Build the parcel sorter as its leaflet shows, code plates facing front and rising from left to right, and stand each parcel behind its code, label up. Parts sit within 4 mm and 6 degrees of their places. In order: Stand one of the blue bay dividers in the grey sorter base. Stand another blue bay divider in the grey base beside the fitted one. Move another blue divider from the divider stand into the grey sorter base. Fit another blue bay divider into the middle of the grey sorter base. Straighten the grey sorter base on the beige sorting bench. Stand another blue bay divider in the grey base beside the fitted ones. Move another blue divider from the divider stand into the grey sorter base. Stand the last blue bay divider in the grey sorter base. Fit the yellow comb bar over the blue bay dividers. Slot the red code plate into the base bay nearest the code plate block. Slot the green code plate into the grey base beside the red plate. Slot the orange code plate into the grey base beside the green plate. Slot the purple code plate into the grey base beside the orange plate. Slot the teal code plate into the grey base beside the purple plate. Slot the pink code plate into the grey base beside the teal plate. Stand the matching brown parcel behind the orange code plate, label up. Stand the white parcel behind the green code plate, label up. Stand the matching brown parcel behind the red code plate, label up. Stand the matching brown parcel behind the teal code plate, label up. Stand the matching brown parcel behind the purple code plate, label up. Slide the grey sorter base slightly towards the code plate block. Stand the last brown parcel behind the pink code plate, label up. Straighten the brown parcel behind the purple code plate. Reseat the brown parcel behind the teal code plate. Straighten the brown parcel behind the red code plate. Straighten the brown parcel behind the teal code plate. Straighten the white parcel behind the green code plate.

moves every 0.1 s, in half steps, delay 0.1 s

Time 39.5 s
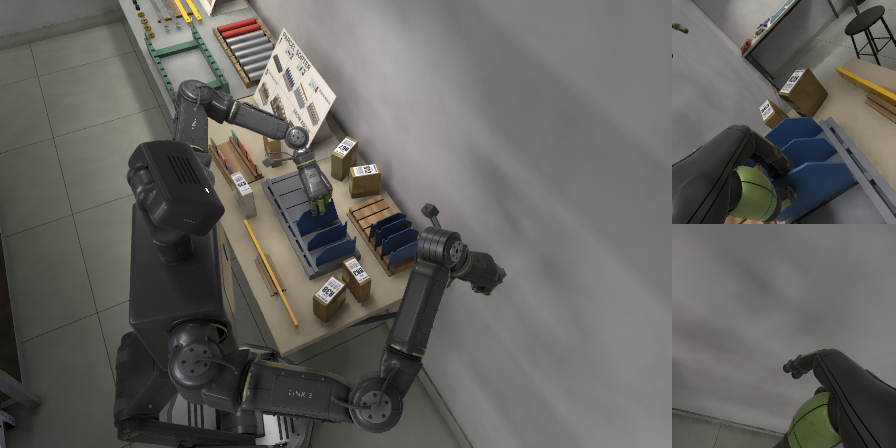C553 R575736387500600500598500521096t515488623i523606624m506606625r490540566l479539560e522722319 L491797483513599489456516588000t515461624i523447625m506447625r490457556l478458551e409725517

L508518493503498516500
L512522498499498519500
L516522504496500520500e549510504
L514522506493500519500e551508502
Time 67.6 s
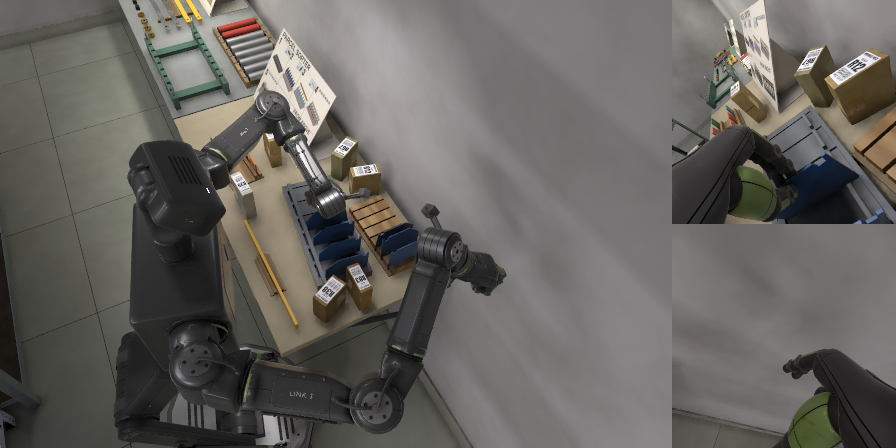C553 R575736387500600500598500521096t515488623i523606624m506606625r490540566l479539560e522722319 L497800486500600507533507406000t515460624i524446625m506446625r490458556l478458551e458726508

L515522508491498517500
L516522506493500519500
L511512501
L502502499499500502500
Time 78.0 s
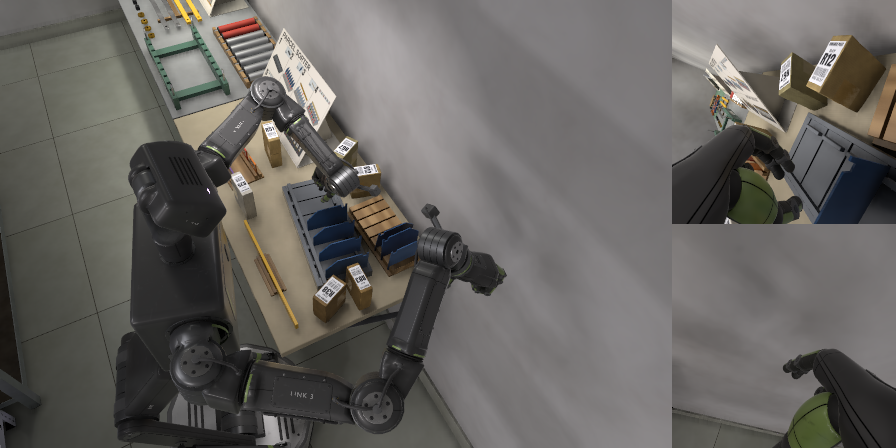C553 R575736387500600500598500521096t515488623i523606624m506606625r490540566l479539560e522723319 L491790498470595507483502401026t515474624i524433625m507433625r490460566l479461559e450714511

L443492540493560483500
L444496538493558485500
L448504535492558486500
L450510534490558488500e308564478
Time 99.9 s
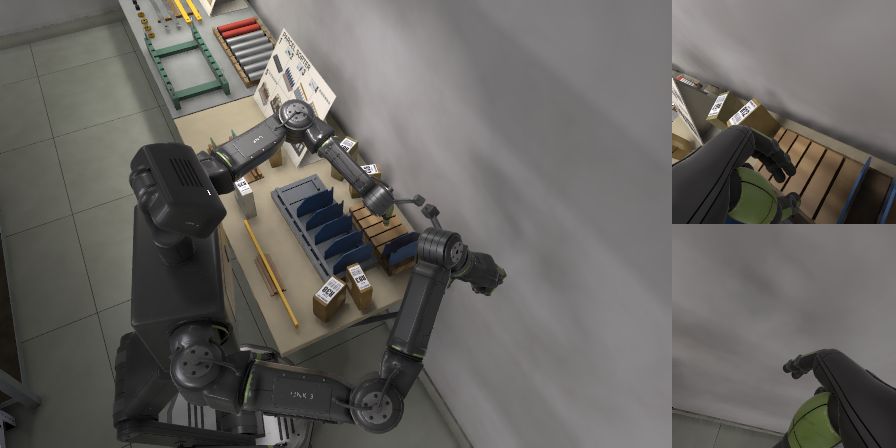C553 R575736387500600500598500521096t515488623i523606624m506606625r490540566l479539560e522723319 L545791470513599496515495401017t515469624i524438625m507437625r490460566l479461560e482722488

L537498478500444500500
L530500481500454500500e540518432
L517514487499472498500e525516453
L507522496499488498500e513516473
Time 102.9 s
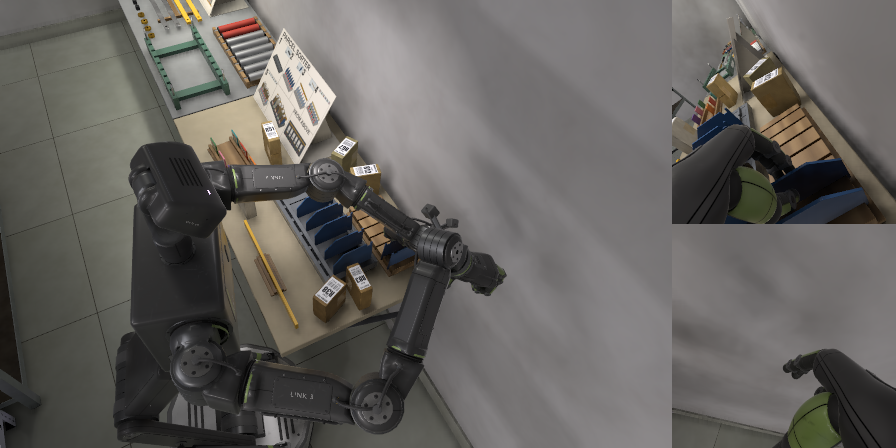C553 R575736387500600500598500521096t515488623i523606624m506606625r490540566l479539560e522723319 L554805463504599514547510413006t515463624i524442625m507443625r490460566l479461560e496736458

Lt500495500i500505500m500505500
Lt500495500i500505500m500505500
L498494501t500499499i500501499m500501499
L499476498t501495498i499503499m499503498r500500499l500499499
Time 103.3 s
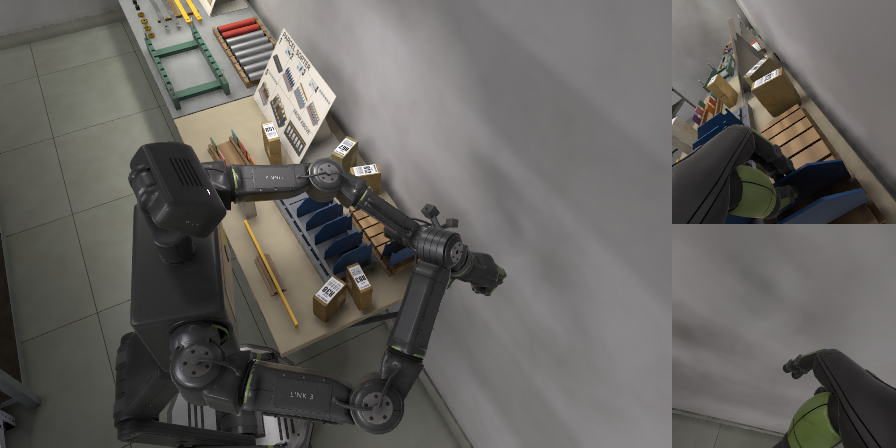C553 R575736387500600500598500521096t515488623i523606624m506606625r490540566l479539560e522723319 L554804464504599514547510413001t515461625i524445626m507445626r490460566l478461560e496736458

L499454498500502500500t501490496i499504498m499504497r500500497l501500497
L489432505500518500500t501491497l501499497e496450541
L477420513501536502500i499505498m500505498r500500497e480434573
Re503502503 L465416523501550502500r500500497l501500497e464426588
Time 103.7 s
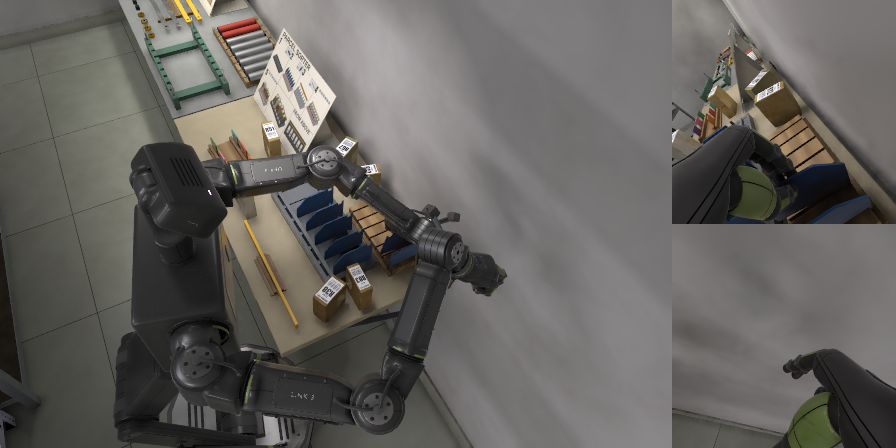C553 R575736387500600500598500521096t515488623i523606624m506606625r490540566l479539560e522723319 L552789465507599513530511405000t515460624i524446625m506446625r490460563l479460557e494726468

L461416529499558504500l500500498
L459414529499562504500r500500497l500500498
L458414527499564504500r500500497l500500498
L457416525501566504500
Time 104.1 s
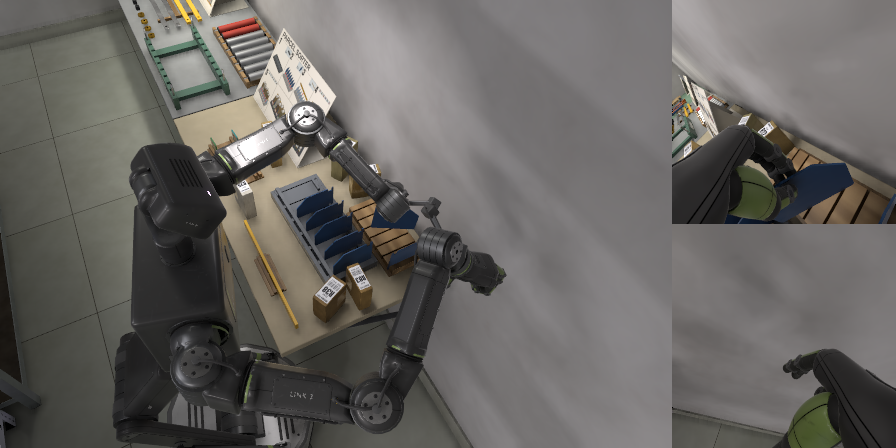C553 R575736387500600500598500521096t515488623i523606624m506606625r490540566l479539560e522723319 L544773471510599509488511401000t515460624i524446625m506446625r490460559l479460554e480710489

L456420528501566504500r500499498l500499498e410452575
L451430531501564504500
L446442535501564504500
L437462542501564504500t500492497r500499499l500499499
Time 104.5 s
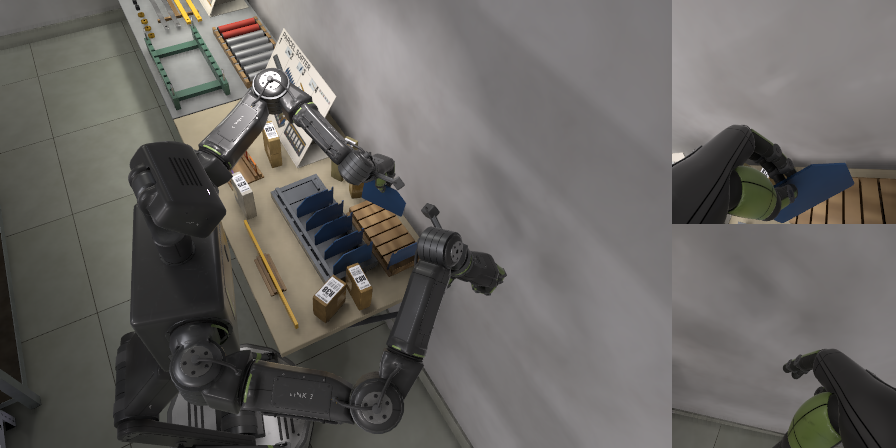C553 R575736387500600500598500521096t515488623i523606624m506606625r490540566l479539560e522723319 L534758478512599505442511419000t515460624i524446625m506446625r490459558l478459552e457704506

L429478549502564501500
L421490551502564501500
L420496553503564503500r499499499
L420498553505562503500
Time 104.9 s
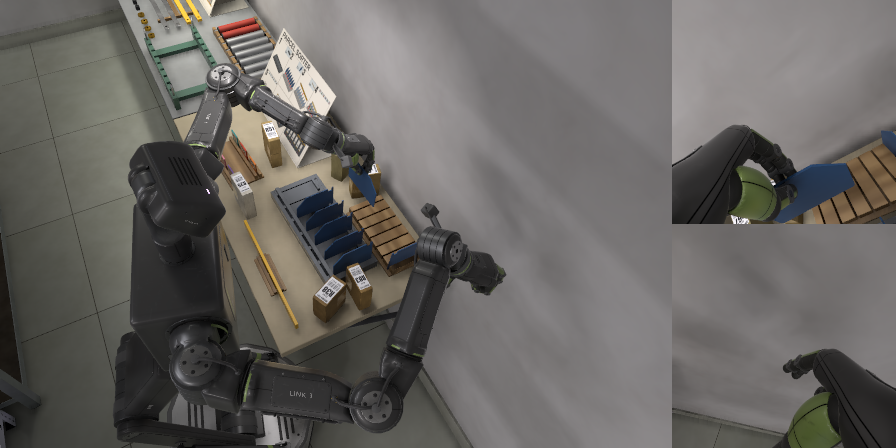C553 R575736387500600500598500521096t515488623i523606624m506606625r490540566l479539560e522723319 L518755489513599501411512457000t515460624i524446625m506446625r490458557l478459551e424715517

L422500553504562501500
L427506549504562499500
L431514548504562499500
L434530543504562501500e433546478
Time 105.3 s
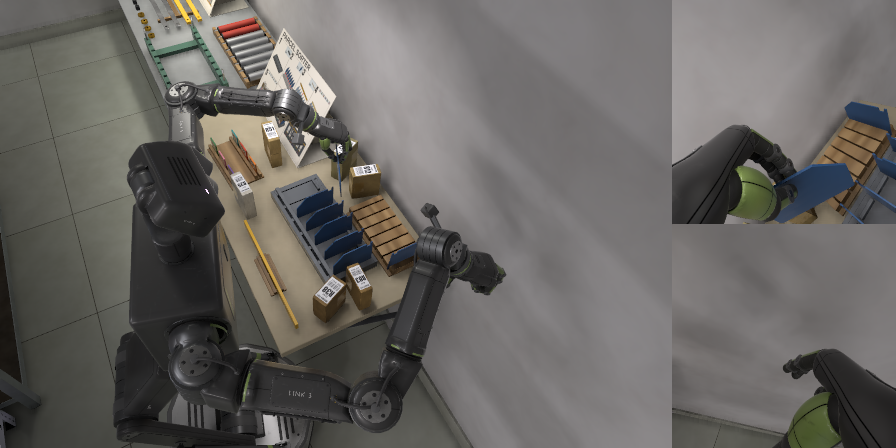C553 R575736387500600500598500521096t515488623i523606624m506606625r490540566l479539560e522723319 L502757500514599497401514502000t515460624i524446625m506446625r490458556l478458551e398728515

L439544539504564499500e457538482
L445558533503566497500e473524487
L450570530505568496500e490512495
L454574528505566496500e507504502
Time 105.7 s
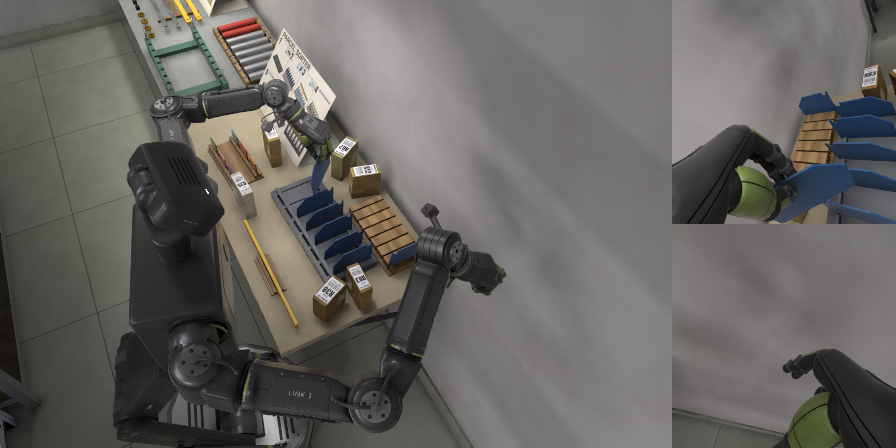C553 R575736387500600500598500521096t515488623i523606624m506606625r490540566l479539560e522723319 L488772509514599493417516554000t515460624i524446625m506446625r490458556l478458551e391734511

L454574528504566499500e521498508
L456572526504562499500e534480515
L461568524503556497500e539464518
L473560514503538497500e534466515
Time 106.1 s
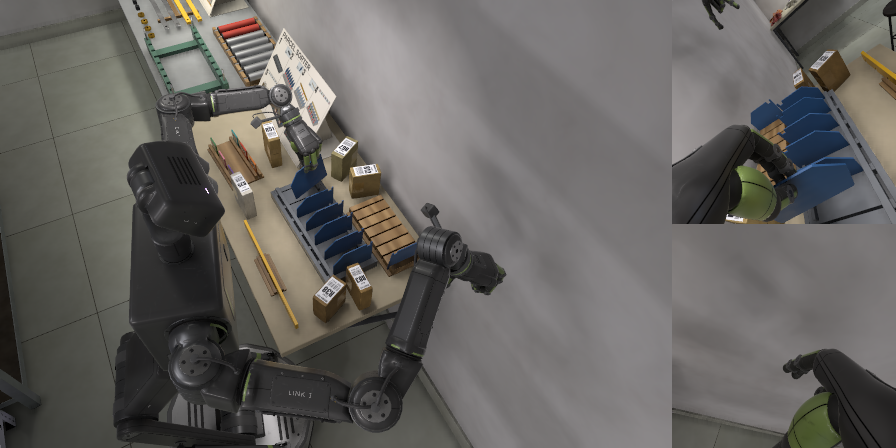C553 R575736387500600500598500521096t515488623i523606624m506606625r490540566l479539560e522723319 L481786514513599489445516582000t515460624i524446625m506446625r490458556l478458551e397731514

L487546504504518499500
L495526497
hold
L499496498500500500500
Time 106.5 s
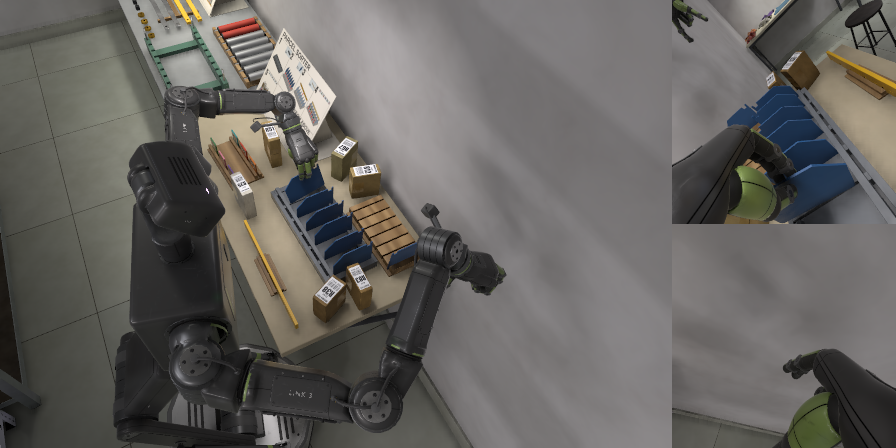C553 R575736387500600500598500521096t515488623i523606624m506606625r490540566l479539560e522723319 L479793515513599490452515586000t515460624i524446625m506446625r490458556l478458551e400728515

L499496498
hold
hold
hold
L499496496
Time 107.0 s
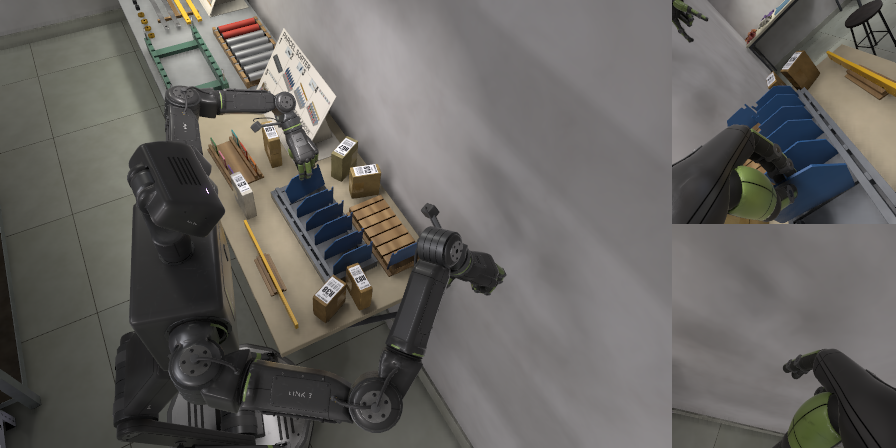C553 R575736387500600500598500521096t515488623i523606624m506606625r490540566l479539560e522723319 L479793515513599490452515586000t515460624i524446625m506446625r490458556l478458551e400728515

L498496494
hold
hold
L497496497
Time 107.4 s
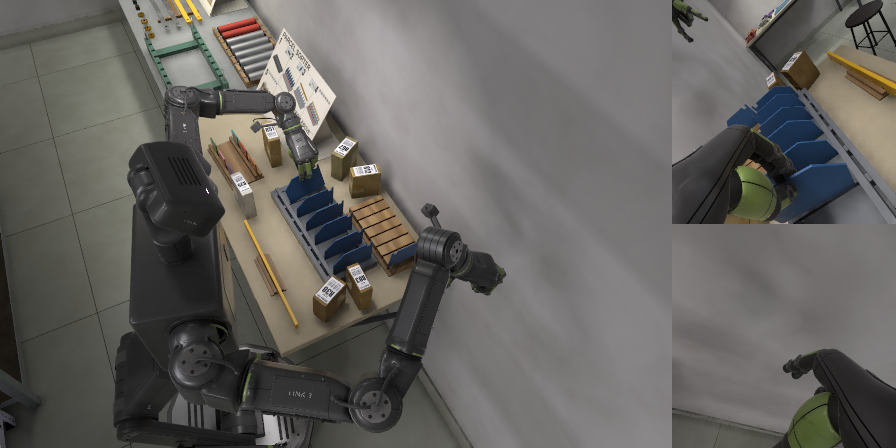C553 R575736387500600500598500521096t515488623i523606624m506606625r490540566l479539560e522723319 L479793515513599490452515586000t515460624i524446625m506446625r490458556l478458551e400728515

L494496495
L494502495
L499508496
L502512493501500504500
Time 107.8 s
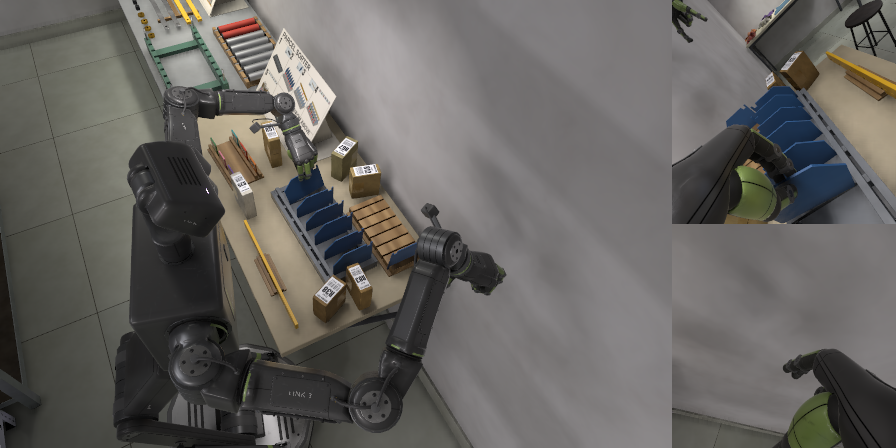C553 R575736387500600500598500521096t515488623i523606624m506606625r490540566l479539560e522723319 L479795514512599490451515586000t515460624i524446625m506446625r490458556l478458551e400728515

L506514492503502510500
L511518495501502516500
L516522499496500522500
L518522505494500521500e574488511
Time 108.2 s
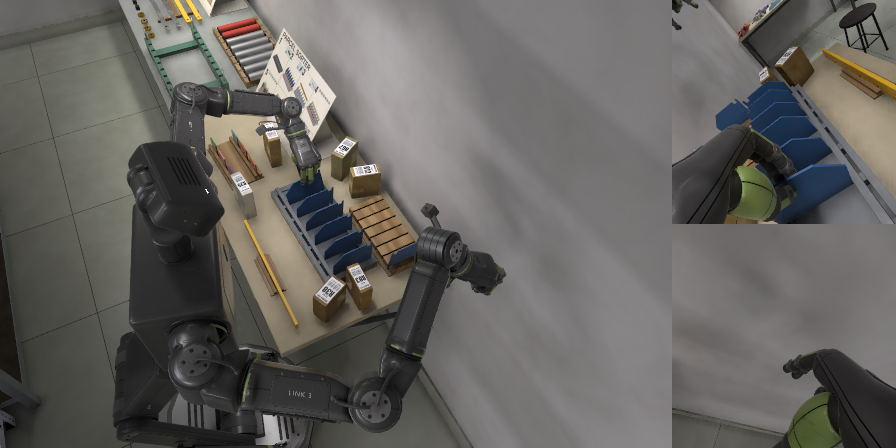C553 R575736387500600500598500521096t515488623i523606624m506606625r490540566l479539560e522723319 L481799514501599489451510586000t515460624i524446625m506446625r490458556l478458551e409725517

L519520507493500517500
L509512502495500510500
hold
hold
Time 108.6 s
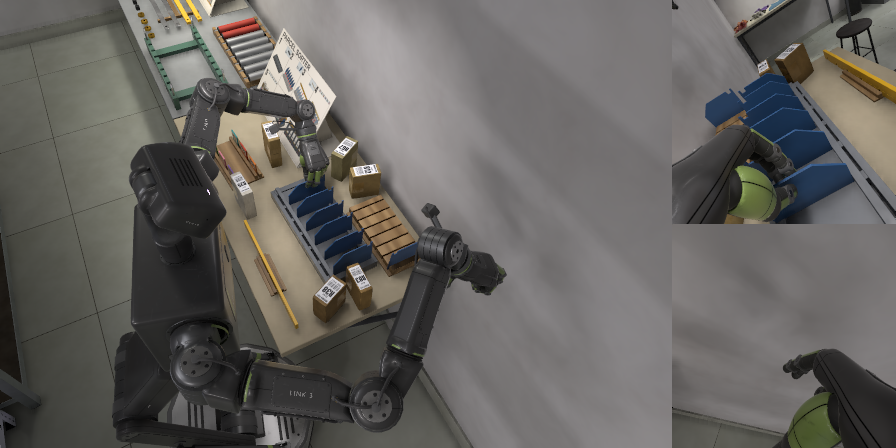C553 R575736387500600500598500521096t515488623i523606624m506606625r490540566l479539560e522723319 L484802515492599485450509586000t515460624i524446625m506446625r490458556l478458551e418724518

hold
hold
hold
Lt500496499i499502499m500502499
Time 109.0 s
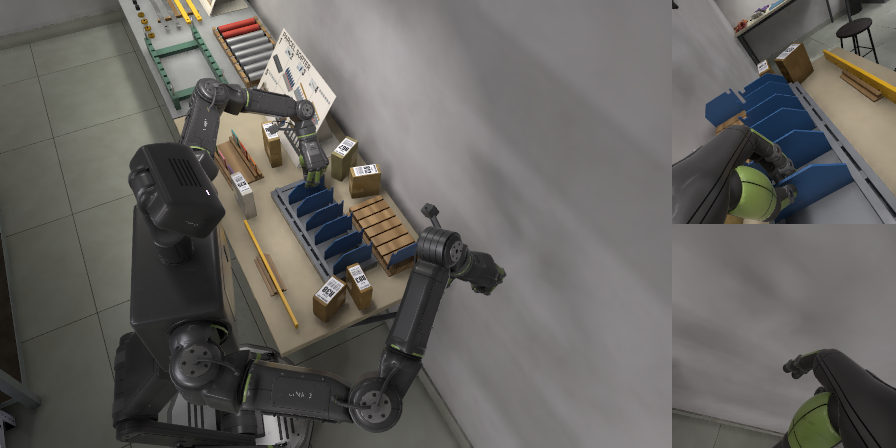C553 R575736387500600500598500521096t515488623i523606624m506606625r490540566l479539560e522723319 L484802515493599485450509586000t515460624i524446625m506446625r490458556l478458551e418724518

L498496499t499500500i500501500m500501500
Lt500502500i500498500m500498500
L499494498t500504500i500496500m500496500
L499490496t500507500i500492500m500492500r500501502l500500502
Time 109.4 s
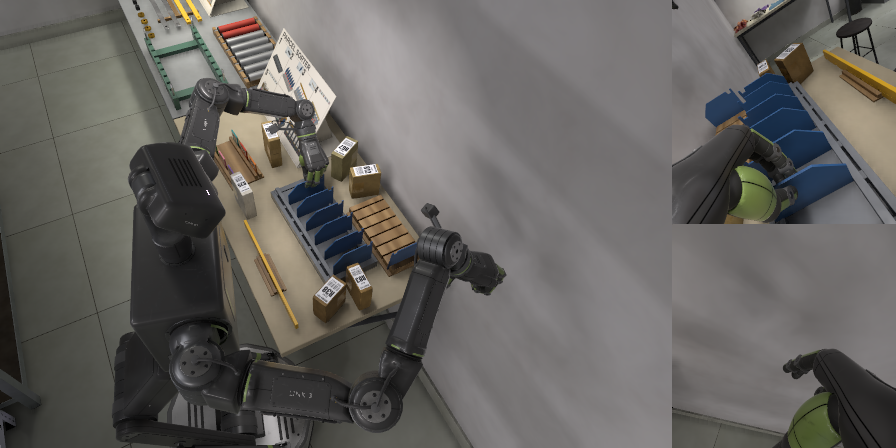C553 R575736387500600499598500521096t515488623i523606624m506606625r490540566l479539560e522723319 L484802515493599485450509586005t515463624i524443625m507443625r490458556l478458551e418724518

L499482496i500494500r501503503l500501504e494504502
L499466498r500501506l500501503e488504502
L503454495500496500500l501502504e481502499
L518460482498476501500r500501503l501501504
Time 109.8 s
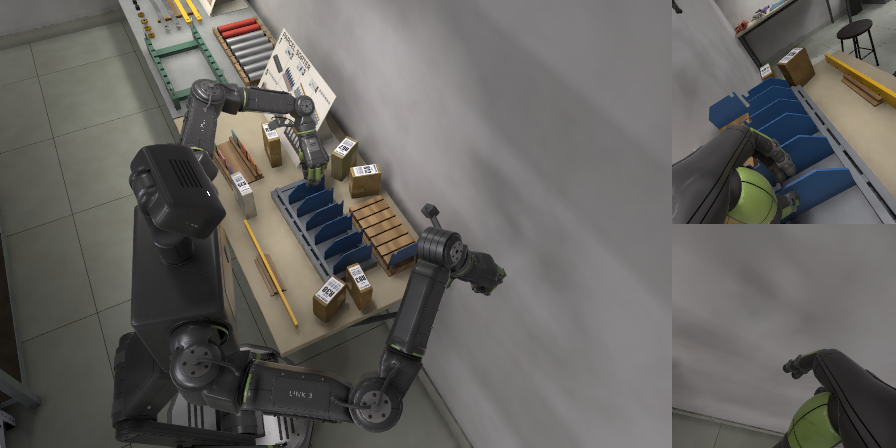C553 R575736387500600500598500521096t515488623i523606624m506606625r490540566l479539560e522723319 L485795514493599484447510584015t515468624i524438625m507437626r490460562l478460556e415725518

L534474469497454503500r500500502l501501503
L546486459497442503500r500500502
L549494456497438503500r500500502l500500501
L549496456497438503500r500500502l500500501
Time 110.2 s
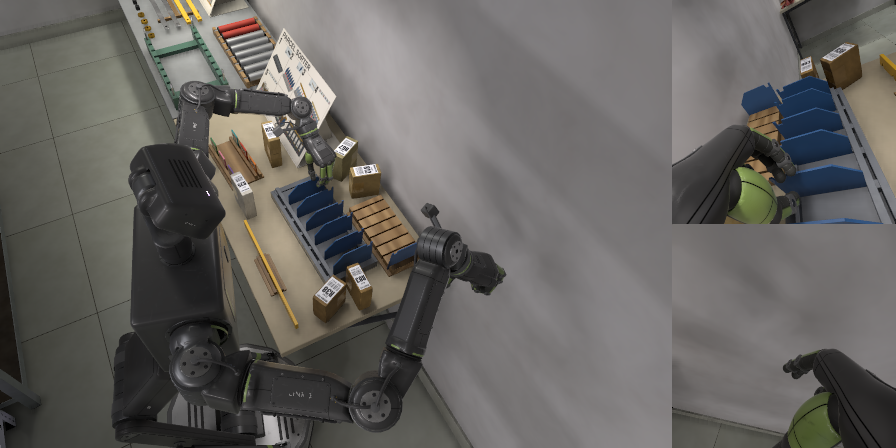C553 R575736387500600500598500521096t515488623i523606624m506606625r490540566l479539560e522723319 L494792507497598480419509559016t515468624i524438625m507437626r490460564l479461559e408726517

L549496456498438501500
L546496459498442501500
L541496463496446501500
L537494464496450499500
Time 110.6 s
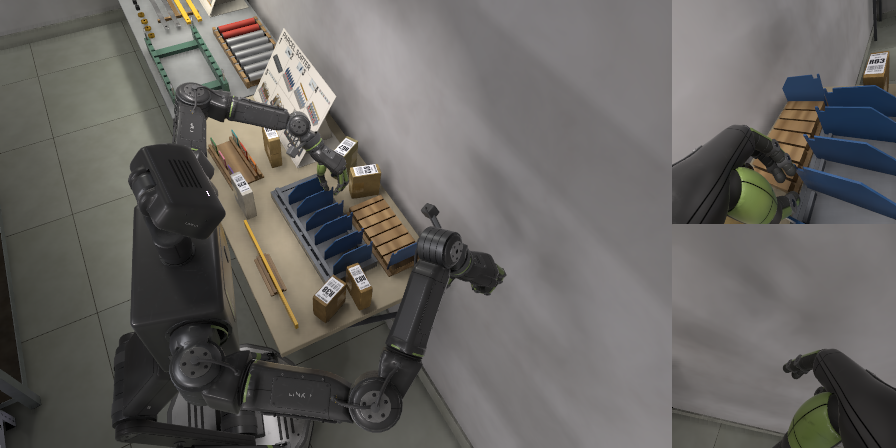C553 R575736387500600500598500521096t515488623i523606624m506606625r490540566l479539560e522723319 L504792499504597478402508518016t515468624i524438625m507437626r490460566l478461559e407727517

L534494467498456499500
L532496467498458499500
L532496467496458501500
L533496469496458501500
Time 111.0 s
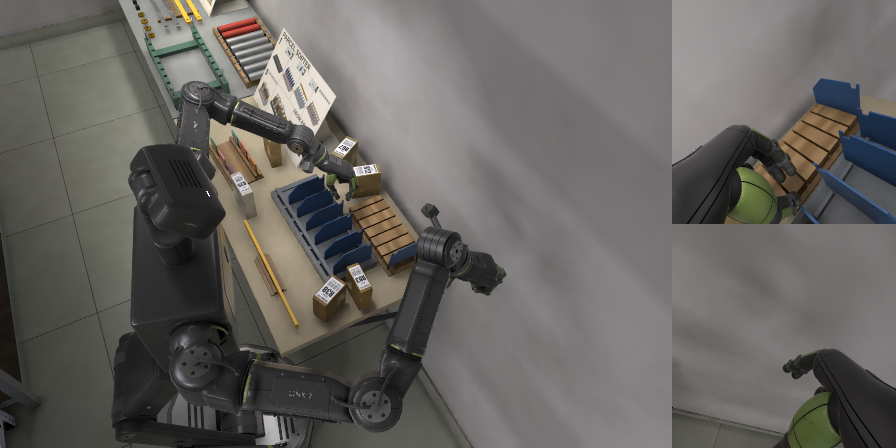C553 R575736387500600499598500521096t515488623i523606624m506606625r490540566l479539560e522723319 L512792492510597477401507486016t515468624i524438625m507437626r490460566l478461559e412726517

L534496469498456499500
L538496466498450499500
L545494461498442499500
L549494456498438499500
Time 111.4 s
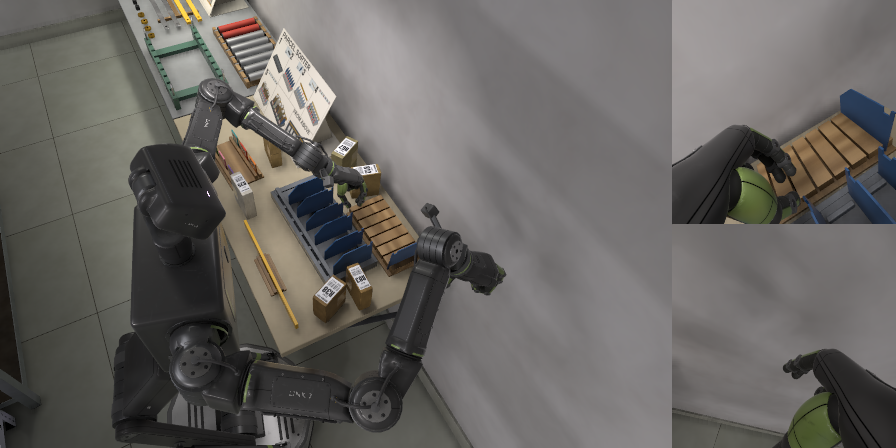C553 R575736387500600499598500521096t515488623i523606624m506606625r490540566l479539560e522723319 L522791484519596482416506445016t515468624i524438625m507437626r490460566l478461559e427724518

L553496453497436497500
L553496453497436497500
L551496455498436499500
L550498458498436499500
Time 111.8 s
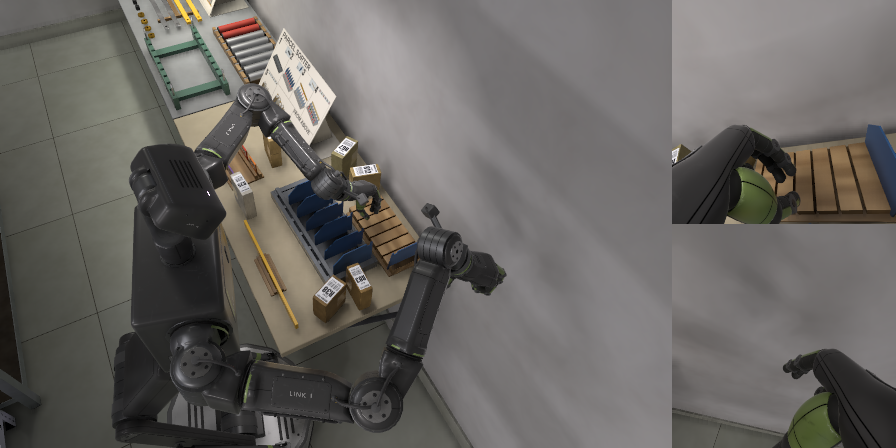C553 R575736387500600499598500521096t515488623i523606624m506606625r490540566l479539560e522723319 L533791475526596489446505416016t515468624i524438625m507437626r490460566l478461559e454725510

L549498456499436498500e617510429
L549496454499436498500e611512417
L551496453499436498500e601516407
L551498455501438498500e588522403
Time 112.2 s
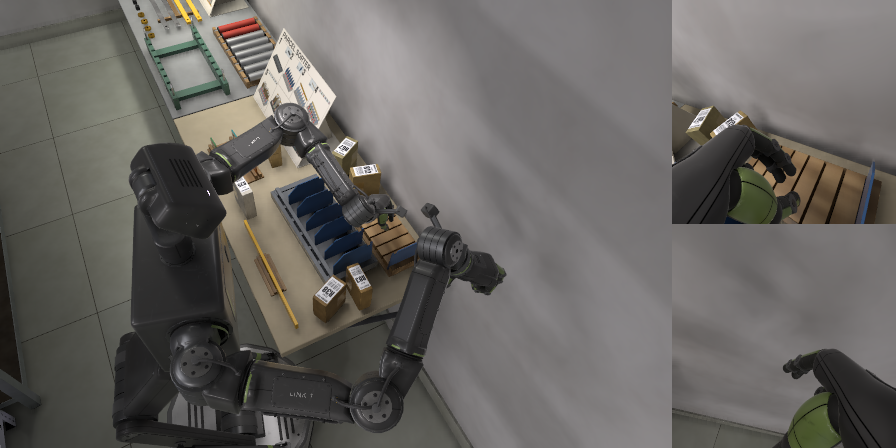C553 R575736387500600500598500521096t515488623i523606624m506606625r490540566l479539560e522723319 L545791466529596502493504400016t515468624i524438625m507437626r490460566l478461559e478728493

L553498455501438498500e580522392
L549498456501440496500
L546496459503444495500
L534502469501458498500
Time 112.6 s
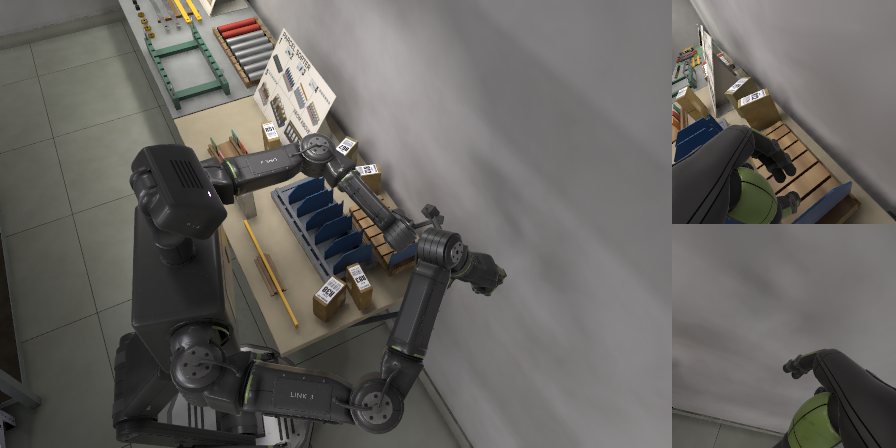C553 R575736387500600500598500521096t515488623i523606624m506606625r490540566l479539560e522723319 L556791457527595516538505408016t515468624i524438625m507437626r490460566l478461559e493733469

L516518485499478498500
L503520497499490498500
L498510501
L499500502
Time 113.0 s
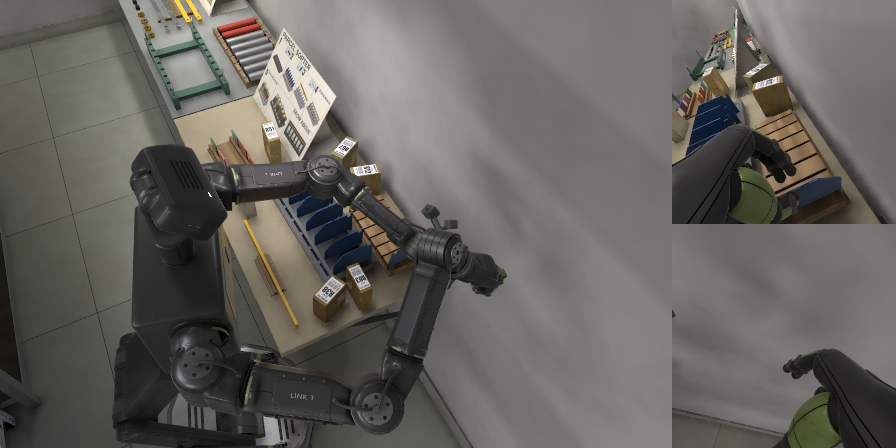C553 R575736387500600500598500521096t515488623i523606624m506606625r490540566l479539560e522723319 L558795455525595519548504412016t515468624i524438625m507437626r490460566l478461559e496736461

hold
hold
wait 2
L497498503
hold
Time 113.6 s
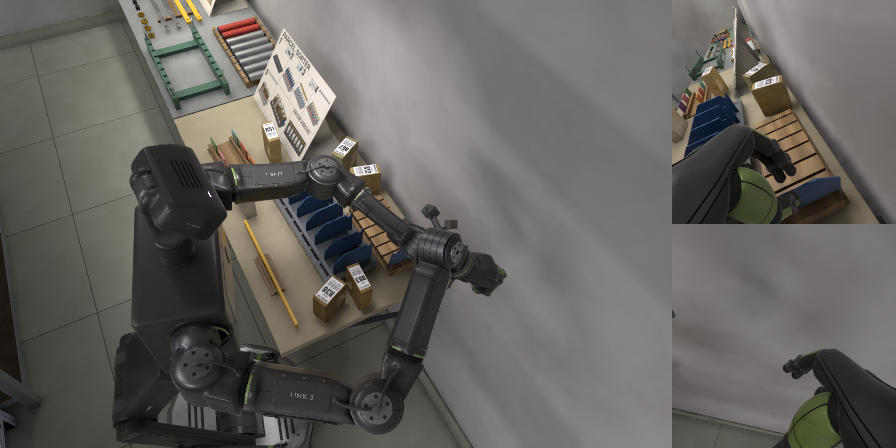C553 R575736387500600500598500521096t515488623i523606624m506606625r490540566l479539560e522723319 L559795455525595518548504412016t515468624i524438625m507437626r490460566l478461559e496736461

L497498503
hold
hold
L498510499507500502500
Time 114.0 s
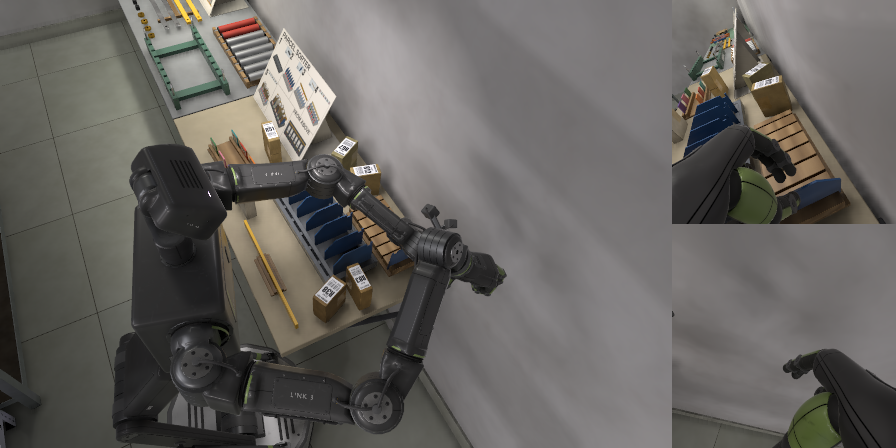C553 R575736387500600500598500521096t515488623i523606624m506606625r490540566l479539560e522723319 L559795455525595519548505412016t515468624i524438625m507437626r490460566l478461559e495736462

L498524499512500505500
L496532499
L494536502502500501500
L494532502
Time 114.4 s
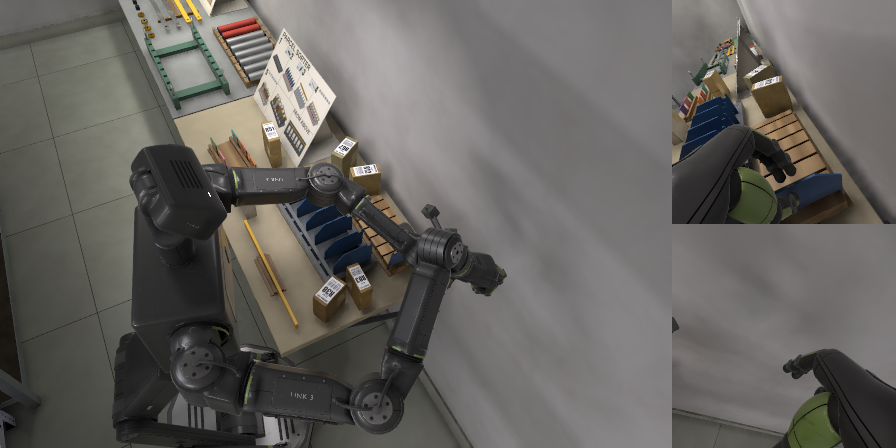C553 R575736387500600500598500521096t515488623i523606624m506606625r490540566l479539560e522723319 L558803455523594524548511413016t515468624i524438625m507437626r490460566l478461559e496740457

L494526502
L496512501
hold
L498498501
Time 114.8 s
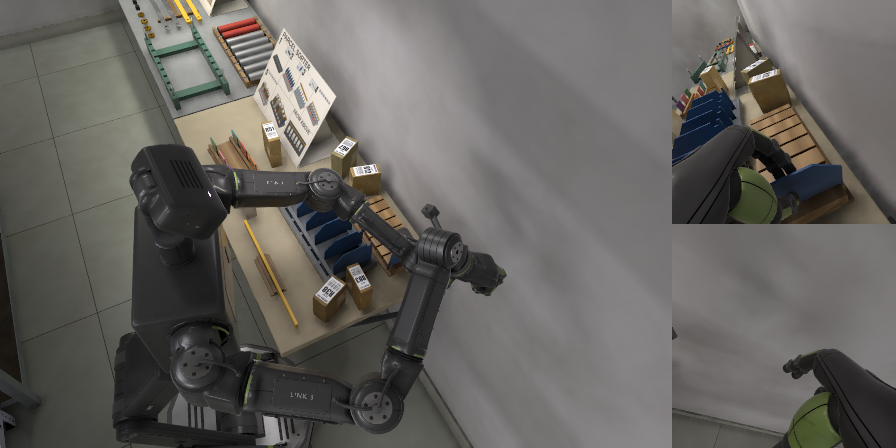C553 R575736387500600500598500521096t515488623i523606624m506606625r490540566l479539560e522723319 L558806456523594524548511413016t515468624i524438625m507437626r490460566l478461559e496743456

Lr500500501
Lt500496500i500504500m500506500
hold
Lt500496500i500505500m500506499
Lt500496500i500505500m500506499
Lt500496500i500505500m500505500
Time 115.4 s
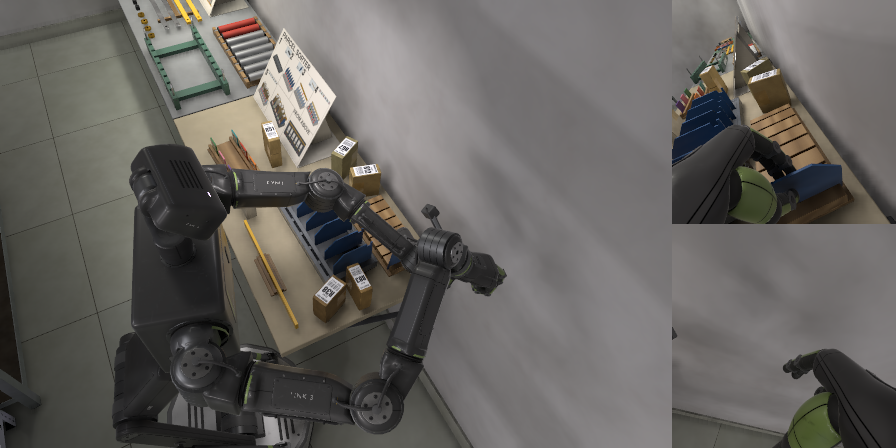C553 R575736387500600500598500521096t515488623i523606624m506606625r490540566l479539560e522723319 L558806456523594524548511413006t515464624i524443625m507444625r490460566l478461559e496743456

Lt500496500i500505500m500505500
L498494501t500496500i500505500m500499500
L498476499t501497499i499501499m499502499e504484499
L498454499500502500500t501493497i498503498m499504497r500500498l500500498e503470510
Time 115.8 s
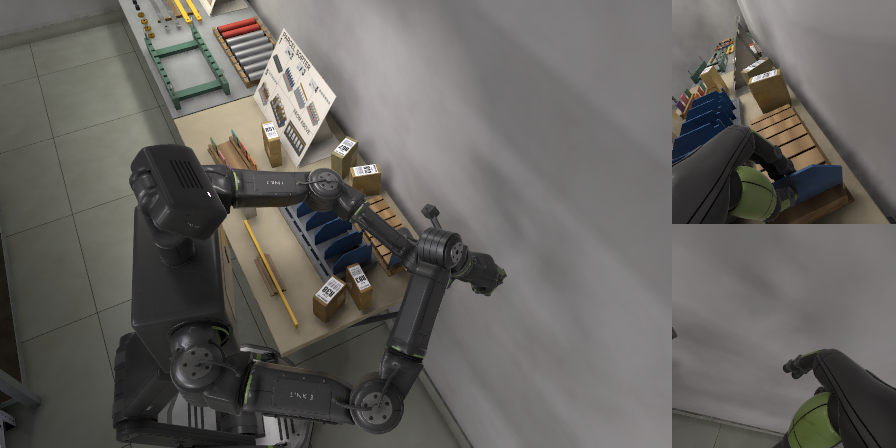C553 R575736387500600500598500521096t515488623i523606624m506606625r490540566l479539560e522723319 L558805456523594524548511413001t515462625i525446626m507446626r490460566l478461559e496741456

L488430510500516500500t501491496m499506497r500500497l501500497e495454547
L475414520501534502500t501491497i499505498r500500497
L464402532499548502500r500500497l501499497
L455402539499556504500m500504499r500500497
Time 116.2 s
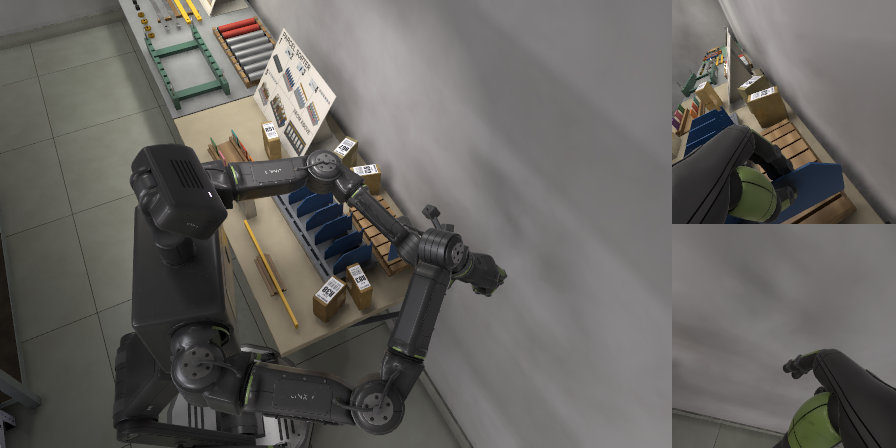C553 R575736387500600500598500521096t515488623i523606624m506606625r490540566l479539560e522723319 L555789458526594520531511406000t515461624i523446625m506447625r490460563l479461557e491729473

L452398542501562504500r500500497l500500498e432428608
L451398540501564504500r500500497l500500498e419428599
L451398540499564504500e402440596
L452400542499564504500r500499497l500499498e389452588
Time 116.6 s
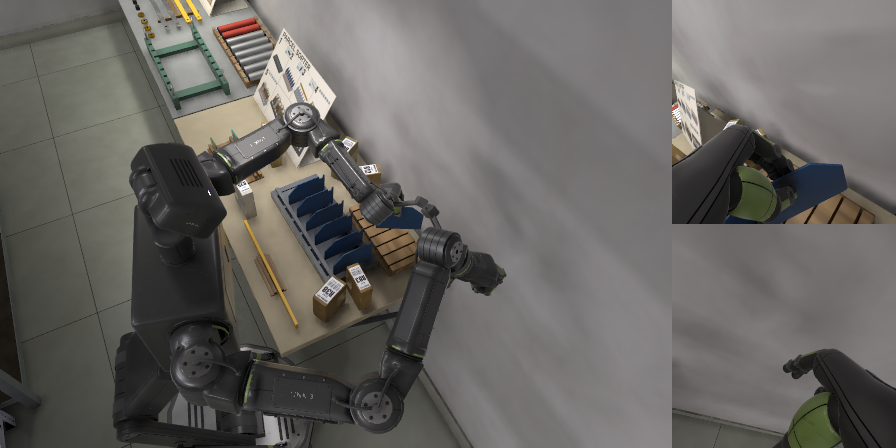C553 R575736387500600500598500521096t515488623i523606624m506606625r490540566l479539560e522723319 L544764468531595504478511403000t515461624i524447625m506447626r490460559l479460553e473714497

L445414548501564504500
L437432554503564503500
L427456562503564503500m500505498r500499499l500499499
L419474570503564503500
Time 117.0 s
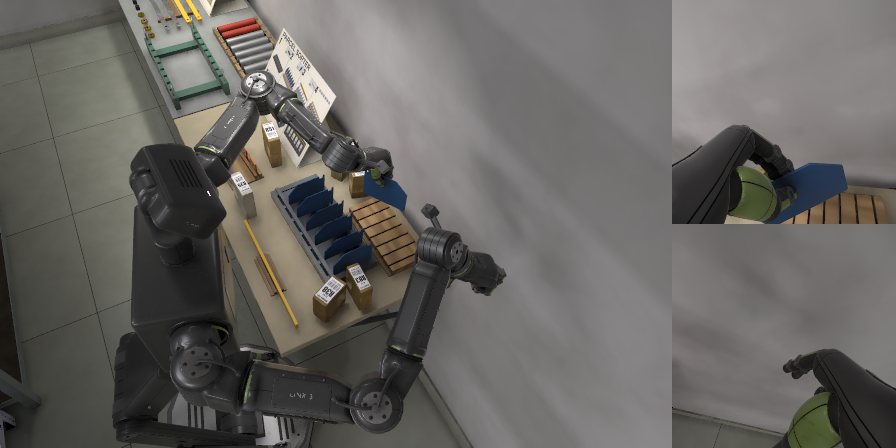C553 R575736387500600500598500521096t515488623i523606624m506606625r490540566l479539560e522723319 L532750477528596492439512422000t515461624i524447625m506447626r490459557l478459552e441712514

L416488573503564503500
L413496572503562503500t500491497r499499499
L415498572504560501500
L419498570504560501500
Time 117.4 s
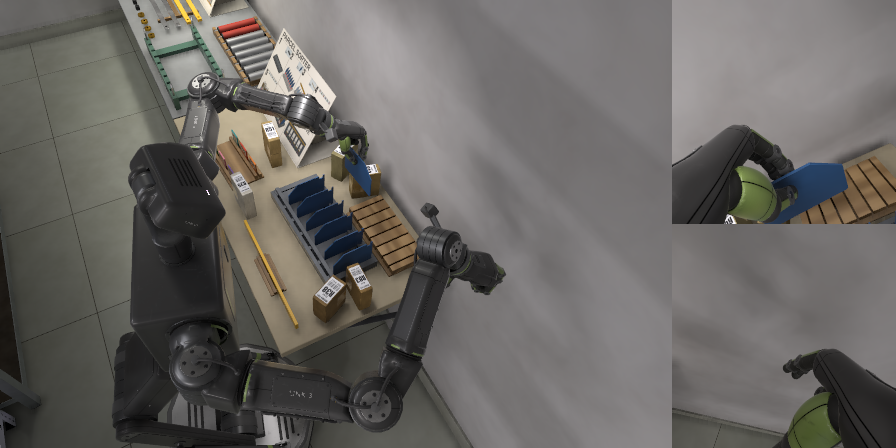C553 R575736387500600500598500521096t515488623i523606624m506606625r490540566l479539560e522723319 L514748493521596482410512459000t515461624i524447625m507448626r490458556l478458551e408723517

L420506568504560501500
L421516565504562501500
L426530560504564501500e469520488
L433548554504564499500e486518494
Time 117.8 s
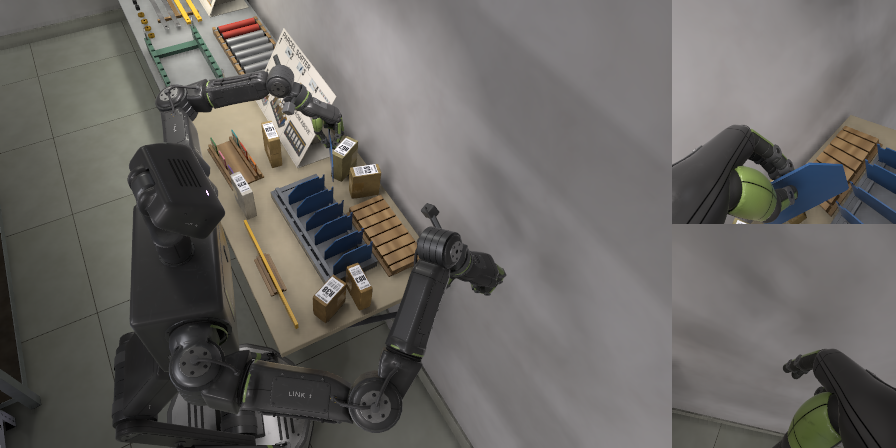C553 R575736387500600500598500521096t515488623i523606624m506606625r490540566l479539560e522723319 L494752510511597477401513509000t515461624i524447625m507448626r490458556l478458551e395729513

L439568548503566497500
L444584542503568497500
L447592539503568497500
L449592538505566496500
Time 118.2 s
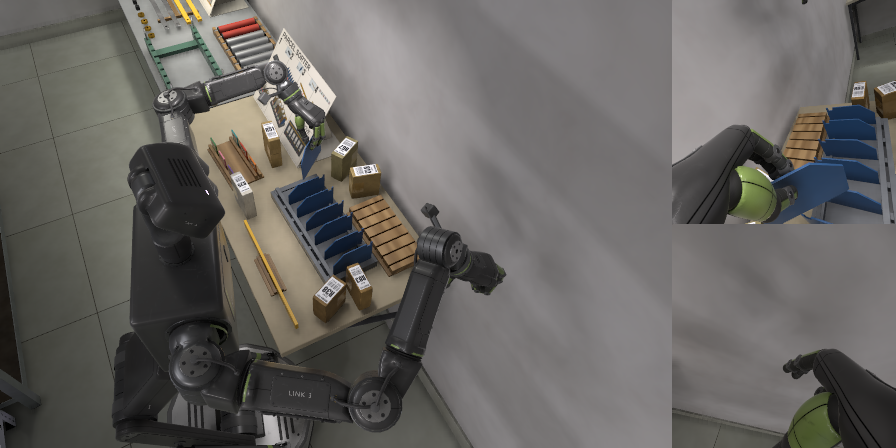C553 R575736387500600500598500521096t515488623i523606624m506606625r490540566l479539560e522723319 L482770520502597476418516556000t515461624i524447625m507448626r490458556l478458551e397729514

L451590538505564496500
L456584534503558497500
L468570524504544499500
L482554510504522499500
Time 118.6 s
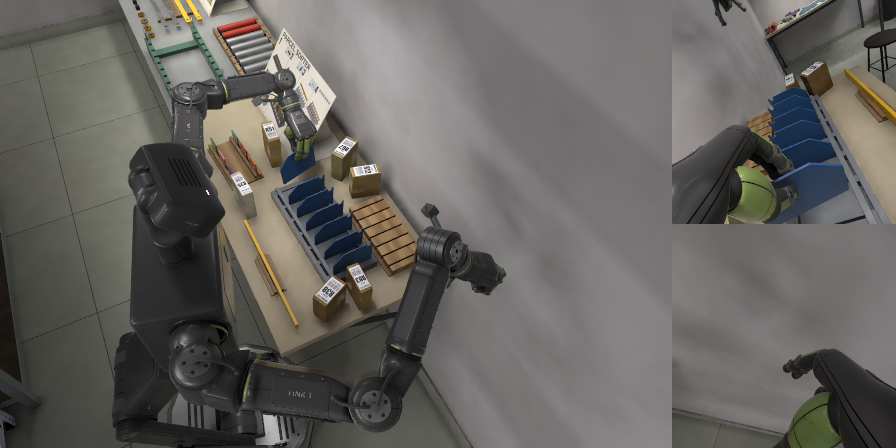C553 R575736387500600499598500521096t515488623i523606624m506606625r490540566l479539560e522723319 L473789528496598479448516584000t515461624i524447625m507448626r490458556l478458551e410726517

L492534500502508499500
L497512497
Li499503499m499505497r500499499
hold
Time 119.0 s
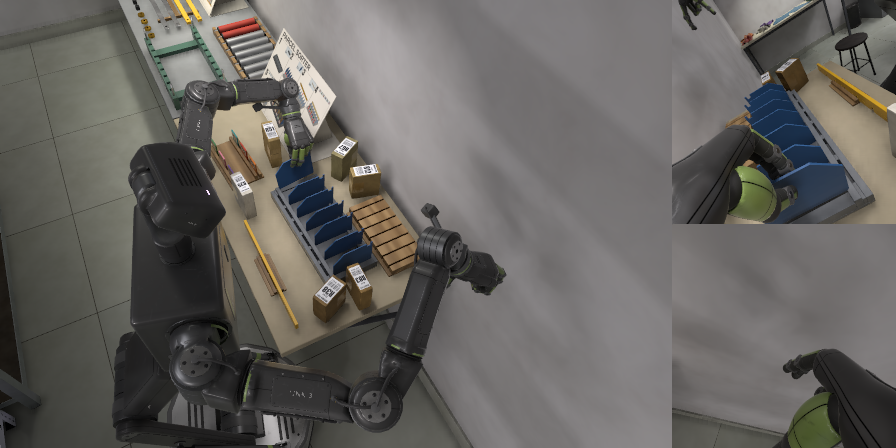C553 R575736387500600500598500521096t515488623i523606624m506606625r490540566l479539560e522723319 L472794528495598479451516586000t515461624i524447625m507448626r490458556l478458551e412726517

hold
hold
hold
L500496494
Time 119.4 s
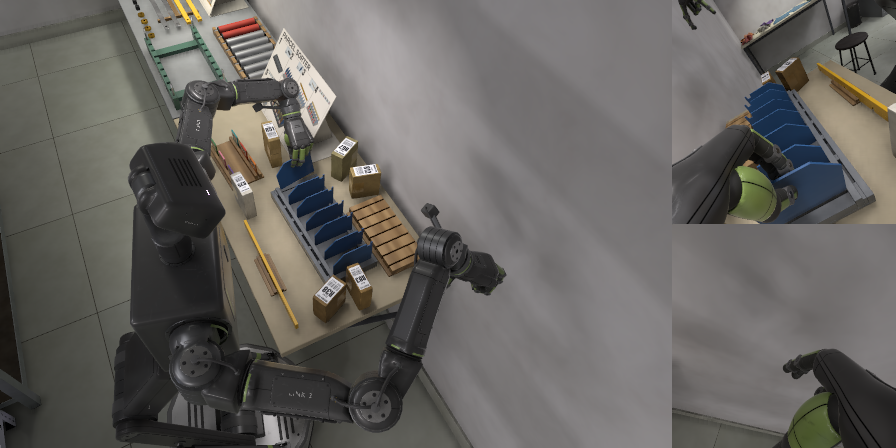C553 R575736387500600499598500521096t515488623i523606624m506606625r490540566l479539560e522723319 L472794528495598480451515586000t515461624i523446625m506448625r490457556l478458551e412726517

hold
hold
hold
L500498500499502498500
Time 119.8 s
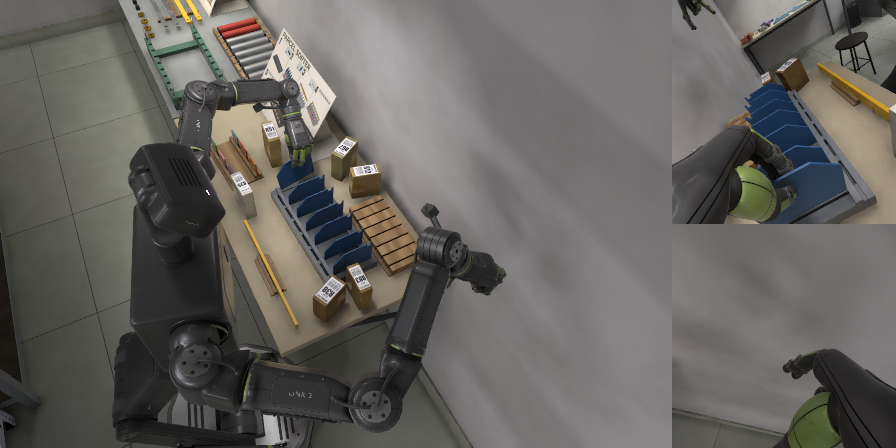C553 R575736387500600500598500521096t515488623i523606624m506606625r490540566l479539560e522723319 L472793528495598480451516586000t515461624i523446625m506448625r490457556l478458551e412726517

L501502502498504494500
L500506500
L499506498
hold
